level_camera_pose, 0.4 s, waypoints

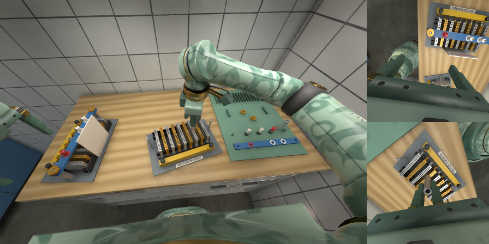R 37 346 271, 1 100 0, -19 0 -98, 17. L -363 268 115, 0 100 1, 8 -1 100, 110. Base. Camera 517, 0 79 61, 100 0 0
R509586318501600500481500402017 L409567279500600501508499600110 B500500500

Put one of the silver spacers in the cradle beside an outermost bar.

R470580311500600500506500400000
